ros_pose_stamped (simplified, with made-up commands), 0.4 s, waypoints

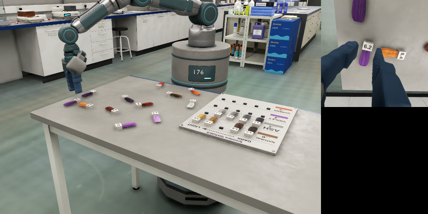R 461 -596 62, 5 7 -100, 62 78 9, 35. Base. Camera 1616 -144 478, -92 -6 -39, -6 100 0
pose: {position: {x: 0.4607, y: -0.5960, z: 0.0619}, orientation: {x: 0.329, y: 0.943, z: 0.041, w: 0.013}}
gripper: {position: 0.0348}
base: {forward: 0.0000, left: 0.0000, turn_left: 0.000}

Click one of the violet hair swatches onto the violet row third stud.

pose: {position: {x: 0.4602, y: -0.6019, z: 0.0554}, orientation: {x: 0.329, y: 0.943, z: 0.038, w: 0.015}}
